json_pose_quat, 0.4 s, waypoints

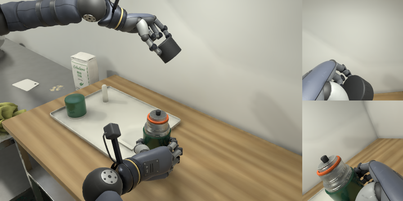R 511 19 104, 55 74 -39, 81 -58 5, 65, tips 21 9 125, 23 89 125, 5 88 125, -12 84 122, -28 84 109. L 646 168 307, 40 -58 -71, -90 -38 -20, 37, tips 15 -12 124, 15 -83 125, 6 -45 63, -10 -43 56, -22 -42 50. Base. Camera 207 -353 533, 52 68 -52, 80 -60 2
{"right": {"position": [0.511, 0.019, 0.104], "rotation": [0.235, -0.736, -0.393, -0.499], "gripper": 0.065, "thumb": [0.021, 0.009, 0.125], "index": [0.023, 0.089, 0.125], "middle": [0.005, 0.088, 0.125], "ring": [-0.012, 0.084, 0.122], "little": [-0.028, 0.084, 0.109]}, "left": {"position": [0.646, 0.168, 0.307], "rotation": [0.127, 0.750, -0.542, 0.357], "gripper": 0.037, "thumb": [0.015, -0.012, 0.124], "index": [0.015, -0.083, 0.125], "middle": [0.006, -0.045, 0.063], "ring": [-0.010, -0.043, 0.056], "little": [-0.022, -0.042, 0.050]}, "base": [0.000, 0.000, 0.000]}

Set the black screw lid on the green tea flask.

{"right": {"position": [0.510, 0.019, 0.097], "rotation": [0.237, -0.740, -0.391, -0.493], "gripper": 0.050, "thumb": [0.020, 0.061, 0.108], "index": [0.021, 0.059, 0.121], "middle": [0.005, 0.070, 0.122], "ring": [-0.012, 0.077, 0.121]}, "left": {"position": [0.641, 0.151, 0.311], "rotation": [0.201, 0.781, -0.521, 0.280], "gripper": 0.022, "thumb": [0.016, -0.038, 0.120], "index": [0.017, -0.057, 0.121]}}
